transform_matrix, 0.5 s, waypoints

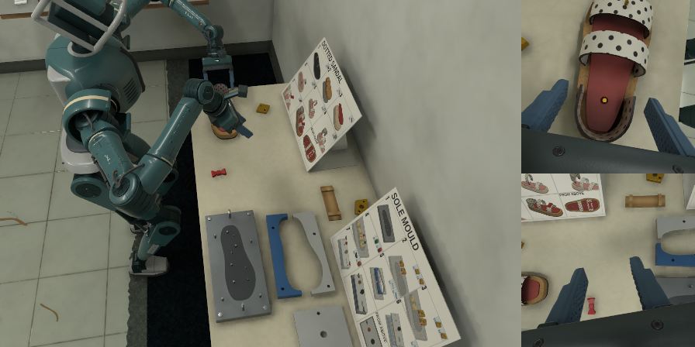R 459 -276 333, 56 11 -82, 21 -98 1, 48. L 423 176 82, 1 -58 -82, -100 -1 -1, 86. Base. Camera 346 -1122 1251, 11 59 -80, 99 -16 2
right matrix: 0.799 0.206 0.564 0.459 0.177 -0.978 0.107 -0.276 0.574 0.014 -0.819 0.333; gripper: 0.048
left matrix: 0.005 -1.000 0.014 0.423 -0.816 -0.013 -0.578 0.176 0.578 -0.009 -0.816 0.082; gripper: 0.086
base: 0.000 0.000 0.000

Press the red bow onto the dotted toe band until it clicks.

left matrix: 0.021 -0.999 0.033 0.408 -0.819 -0.036 -0.572 0.079 0.573 -0.016 -0.819 0.124; gripper: 0.072
